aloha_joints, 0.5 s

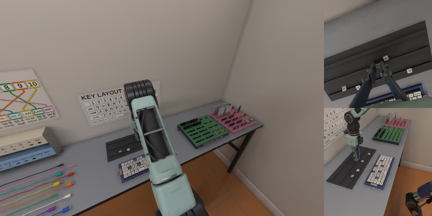R joints 11 53 -4 79 4 48 -2, 602 -140 32, 0 0 -100, -25 -97 0, 15. Torso joints 361. Camera -8 84 716, 68 -47 -56, -57 -82 0
[0.194, 0.931, -0.071, 1.384, 0.075, 0.833, -0.035, 0.11, 0.361]

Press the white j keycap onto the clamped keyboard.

[0.227, 0.834, -0.023, 1.491, 0.022, 0.828, -0.214, 0.07, 0.361]
